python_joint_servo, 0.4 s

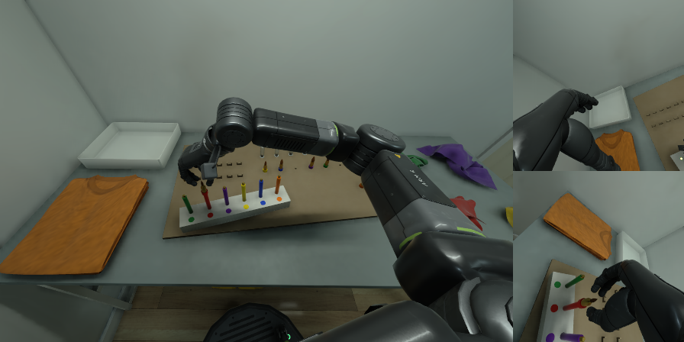R joints 82 28 -73 109 70 -69 16, 449 17 988, 8 -3 -100, 47 88 1, 23, tips 15 28 124, 24 66 125, 6 67 125, -10 42 60, -22 40 55. L joints 122 17 -52 59 63 -115 33, 524 153 1372, 0 0 -100, -100 0 0, 96, tips 15 12 123, 21 -106 124, 4 -106 125, -13 -107 122, -28 -104 102. Torso joints 282. Base. Head -17 44. Camera 96 -24 1373, 66 -21 -73, -29 -96 1
right.servo_j([1.433, 0.491, -1.275, 1.900, 1.215, -1.207, 0.281])
right.gripper.move(0.023)
right.move_thumb(0.015, 0.028, 0.124)
right.move_index(0.024, 0.066, 0.125)
right.move_middle(0.006, 0.067, 0.125)
right.move_ring(-0.010, 0.042, 0.060)
right.move_little(-0.022, 0.040, 0.055)
left.servo_j([2.128, 0.297, -0.907, 1.022, 1.097, -2.012, 0.574])
left.gripper.move(0.096)
left.move_thumb(0.015, 0.012, 0.123)
left.move_index(0.021, -0.106, 0.124)
left.move_middle(0.004, -0.106, 0.125)
left.move_ring(-0.013, -0.107, 0.122)
left.move_little(-0.028, -0.104, 0.102)
torso.move(0.282)
base.move(0.000, 0.000, 0.000)
head.move(-0.298, 0.763)

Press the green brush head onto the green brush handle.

right.servo_j([1.622, 0.495, -1.177, 1.867, 1.366, -1.368, 0.370])
right.gripper.move(0.024)
right.move_thumb(0.016, 0.027, 0.124)
right.move_ring(-0.010, 0.040, 0.066)
right.move_little(-0.022, 0.040, 0.057)
left.servo_j([2.129, 0.296, -0.907, 1.020, 1.097, -2.012, 0.573])
